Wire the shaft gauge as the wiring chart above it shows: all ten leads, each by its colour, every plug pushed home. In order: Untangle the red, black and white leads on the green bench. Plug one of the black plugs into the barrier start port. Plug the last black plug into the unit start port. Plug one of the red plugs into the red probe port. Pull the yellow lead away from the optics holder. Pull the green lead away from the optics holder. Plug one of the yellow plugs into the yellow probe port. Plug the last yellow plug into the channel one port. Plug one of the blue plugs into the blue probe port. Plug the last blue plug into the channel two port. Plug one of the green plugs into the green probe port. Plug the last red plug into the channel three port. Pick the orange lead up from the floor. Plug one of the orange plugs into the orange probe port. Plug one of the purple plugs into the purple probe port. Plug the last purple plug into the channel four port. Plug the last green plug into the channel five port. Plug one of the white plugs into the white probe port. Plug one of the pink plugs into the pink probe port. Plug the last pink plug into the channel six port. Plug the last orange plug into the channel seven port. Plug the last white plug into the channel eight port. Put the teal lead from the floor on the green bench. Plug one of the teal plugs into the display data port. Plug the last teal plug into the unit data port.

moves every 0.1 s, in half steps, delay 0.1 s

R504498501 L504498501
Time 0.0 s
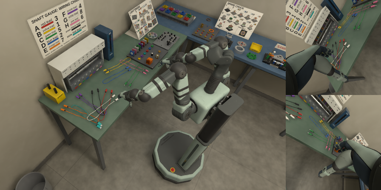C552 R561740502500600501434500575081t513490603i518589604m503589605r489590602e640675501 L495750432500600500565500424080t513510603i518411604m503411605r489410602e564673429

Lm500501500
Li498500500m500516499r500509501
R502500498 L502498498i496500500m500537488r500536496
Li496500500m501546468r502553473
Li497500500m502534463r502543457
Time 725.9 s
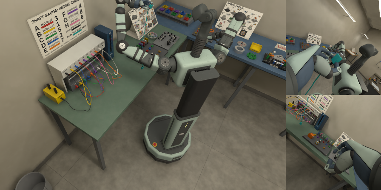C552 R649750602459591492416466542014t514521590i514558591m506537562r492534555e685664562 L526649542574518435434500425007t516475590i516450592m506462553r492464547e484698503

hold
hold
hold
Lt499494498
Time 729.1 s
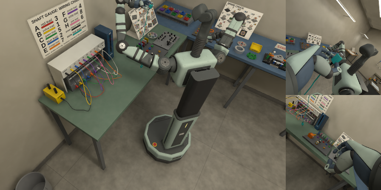C552 R649750602459591492416466542014t514521590i514558591m506537562r492534555e685664562 L526649542574518435434500425007t516475591i516450592m506462553r492464547e484698503

hold
hold
hold
hold
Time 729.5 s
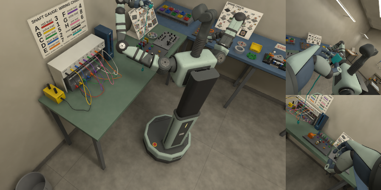C552 R649750602459591492416466542014t514521590i514558591m506537562r492534555e685664562 L526649542574518435434500425007t516475591i516450592m506462553r492464547e484698503

hold
hold
hold
hold
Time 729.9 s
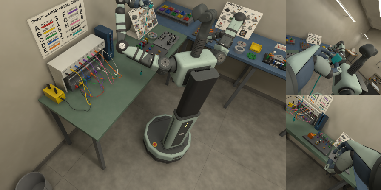C552 R649750602459591492416466542014t514521590i514558591m506537562r492534555e685664562 L526649542574518435434500425007t516475591i516450592m506462553r492464547e484698503

hold
hold
hold
hold
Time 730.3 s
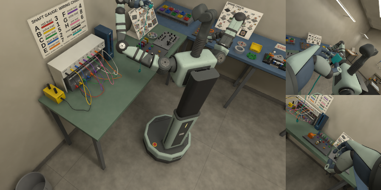C552 R649750602459591492416466542014t514521590i514558591m506537562r492534555e685664562 L526649542574518435434500425007t516475591i516450592m506462553r492464547e484698503

hold
hold
hold
hold
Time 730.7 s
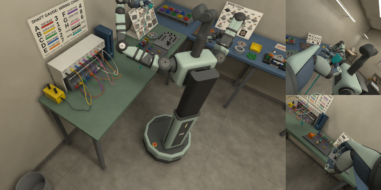C552 R649750602459591492416466542014t514521590i514558591m506537562r492534555e685664562 L526649542574518435434500425007t516475591i516450592m506462553r492464547e484698503

hold
hold
hold
hold
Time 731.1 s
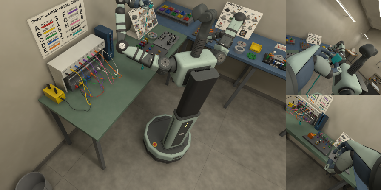C552 R649750602459591492416466542014t514521590i514558591m506537562r492534555e685664562 L526649542574518435434500425007t516475591i516450592m506462553r492464547e484698503

Lt500494498i501508495
hold
hold
hold
